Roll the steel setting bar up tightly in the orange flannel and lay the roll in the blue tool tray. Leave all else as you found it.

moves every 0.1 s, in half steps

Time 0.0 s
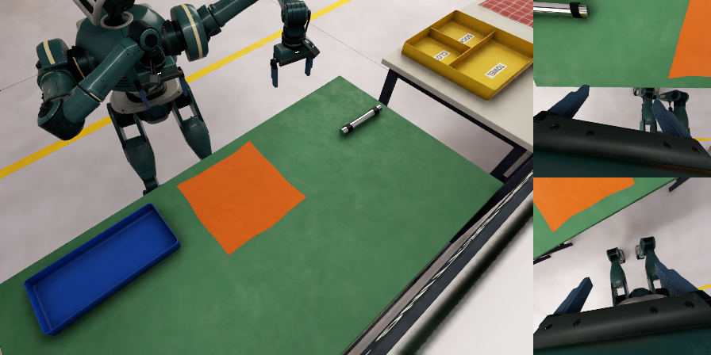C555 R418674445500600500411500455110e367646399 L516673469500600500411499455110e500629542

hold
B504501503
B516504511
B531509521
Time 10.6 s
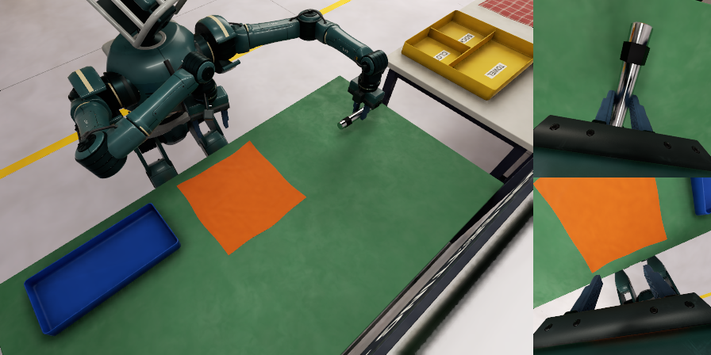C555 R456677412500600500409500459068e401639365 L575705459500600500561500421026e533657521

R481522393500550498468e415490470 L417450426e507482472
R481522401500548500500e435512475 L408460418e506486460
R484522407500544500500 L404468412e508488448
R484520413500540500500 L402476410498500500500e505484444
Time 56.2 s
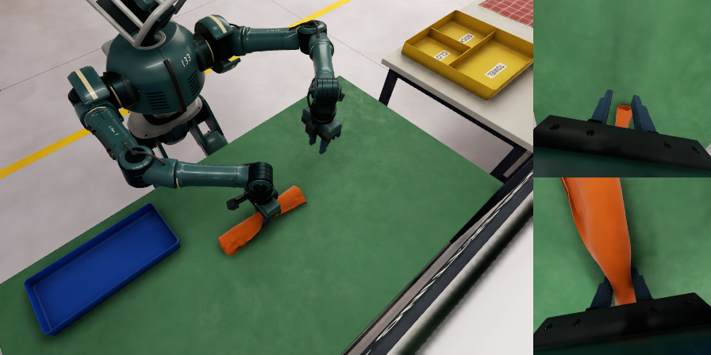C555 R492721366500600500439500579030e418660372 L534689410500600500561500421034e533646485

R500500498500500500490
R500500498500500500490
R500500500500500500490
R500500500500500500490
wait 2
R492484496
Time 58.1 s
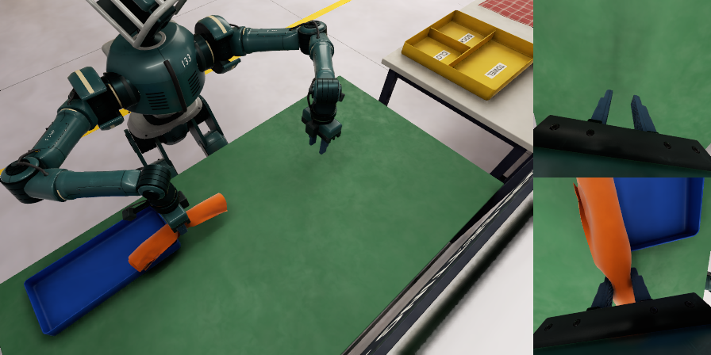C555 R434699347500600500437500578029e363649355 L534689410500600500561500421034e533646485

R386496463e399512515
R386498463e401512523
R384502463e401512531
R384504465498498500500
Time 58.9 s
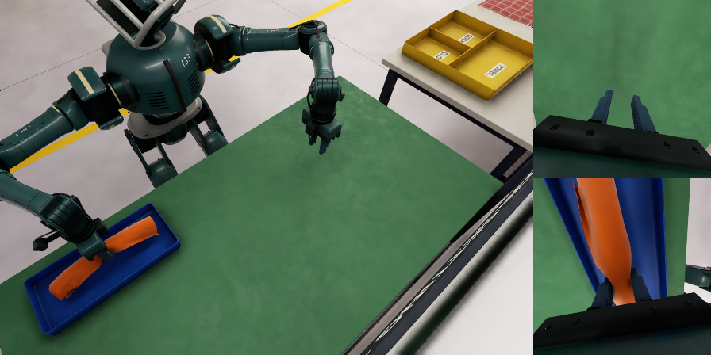C555 R386704332500600500436500577029e323656368 L534689410500600500561500421034e533646485

R455510486500498500500
R480502493
R496496498
hold
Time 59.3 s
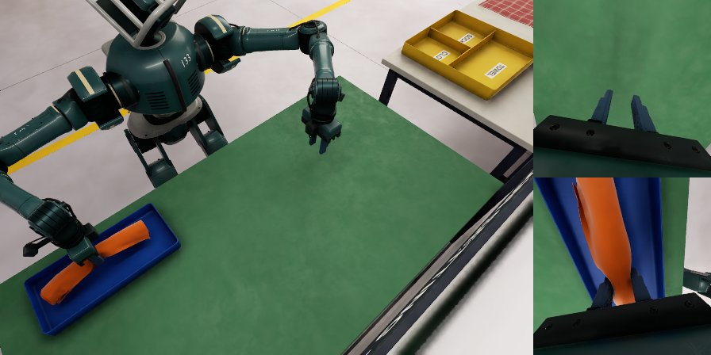C555 R382706331500600500435500576029e320658371 L534689410500600500561500421034e533646485

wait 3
R500492502
hold
R500492502
hold
hold
R500502502
R500514502
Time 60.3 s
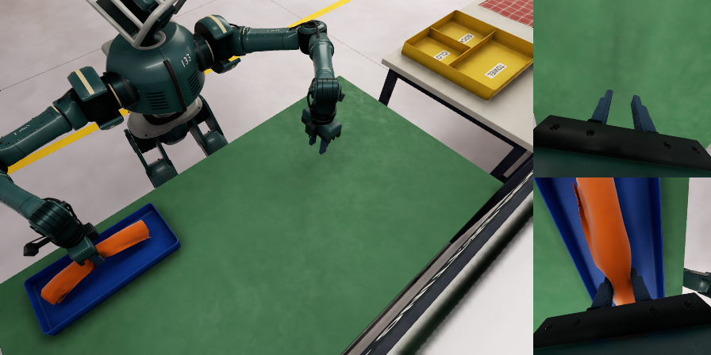C555 R382707331500600500436500576029e320658371 L534689410500600500561500421034e533646485

R500530502
R500540502
R504538498
R508530494
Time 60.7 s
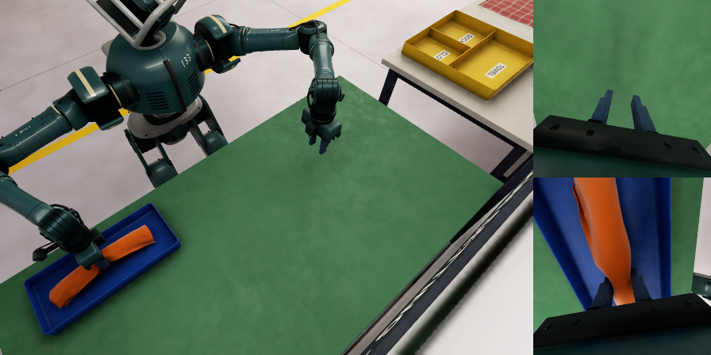C555 R382715331500600500436500576029e320659371 L534689410500600500561500421034e533646485

R510520490
R509512488
R510506490
R508508494
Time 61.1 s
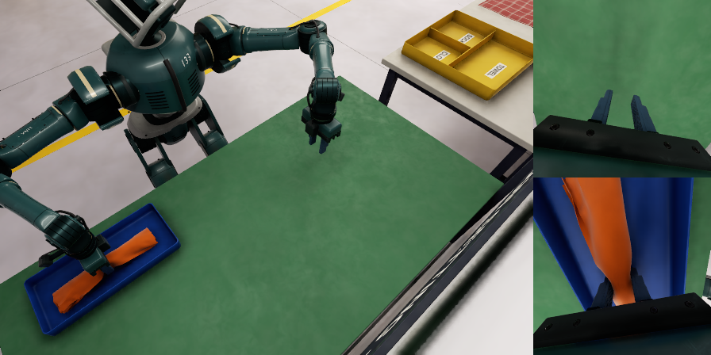C555 R384718329500600500435500576029e322659369 L534689411500600500561500421034e533646485

hold
hold
hold
R500512500500500500529
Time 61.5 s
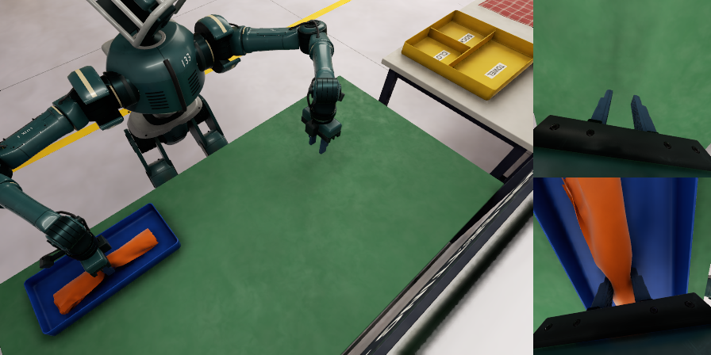C555 R385718328500600500435500576030e323659369 L534689411500600500561500421034e533646485

R500510500
R498500500
R498486502
R498472502
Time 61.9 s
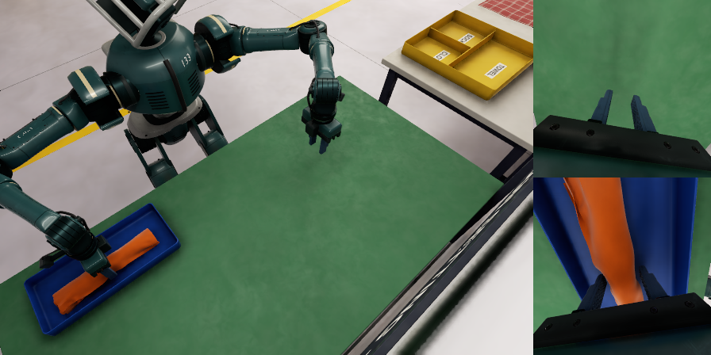C555 R385718328500600500435500576058e322660369 L534689410500600500561500421034e533646485

R500458500
R502438496
R506420494e512480493
R508410492e518474489
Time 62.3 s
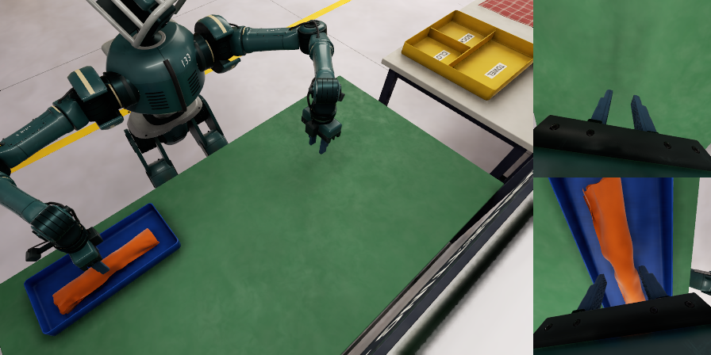C555 R386703327500600500436501576058e323657368 L534689410500600500561500421034e533646485

R510410490e521474487
R508428492
R506450494
R502478498
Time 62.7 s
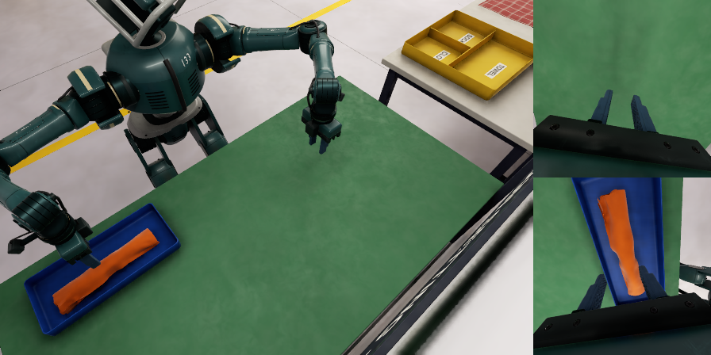C555 R387689325500600500436501576058e327653366 L534689410500600500561500421034e533646485

hold
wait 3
R500502498
hold
R500502498
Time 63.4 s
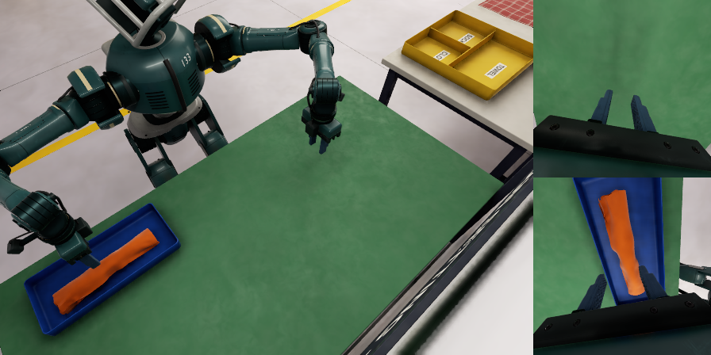C555 R387689325500600500436500577058e327652366 L534689410500600500561500421034e533646485

hold
hold
hold
hold
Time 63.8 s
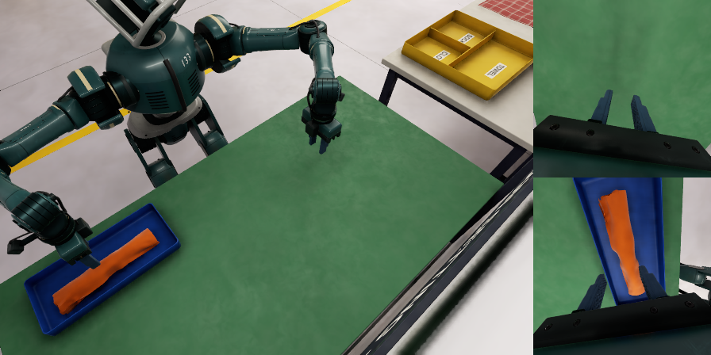C555 R387689325500600500436500577058e327652366 L534689410500600500561500421034e533646485

hold
hold
hold
hold
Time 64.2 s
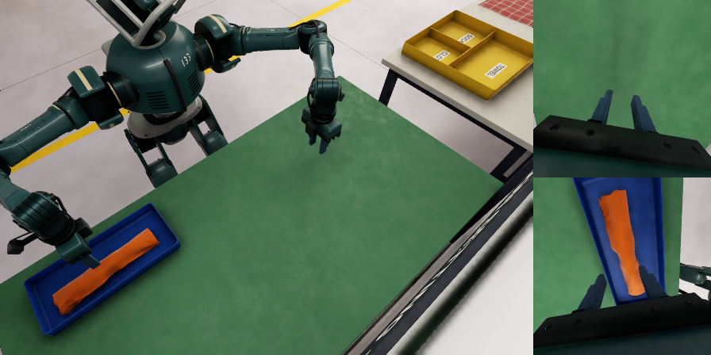C555 R387689325500600500436500576058e327652366 L534689410500600500561500421034e533646485

done
